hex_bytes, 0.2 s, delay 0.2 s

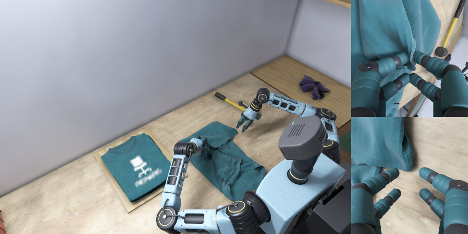R 324 1117 1026, -39 91 -14, 56 35 75, 27, tips 18 -22 131, 19 21 131, -19 24 131, -19 -22 131. L 93 1087 879, 47 62 62, 19 -76 62, 0, tips 19 9 129, 19 -6 128, -19 -5 127, -19 5 127. Base. Camera 2049, -3 71 71, 100 5 0

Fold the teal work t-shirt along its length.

7EB76675374F75477ABC780080080080080E801800800800800800800800800800800800800FFF800800800800800800800800800800800800800800800
